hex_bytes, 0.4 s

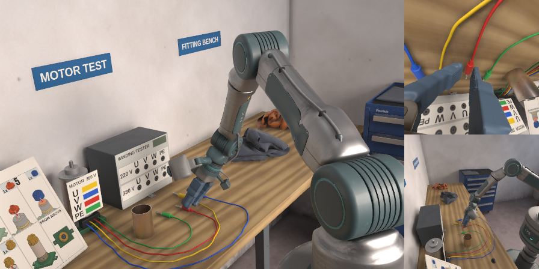R -90 648 1182, -55 84 1, -53 -33 -78, 20. Camera 1498, -2 33 94, 100 6 0

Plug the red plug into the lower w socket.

84C7FD89080A7FB7FBC7E
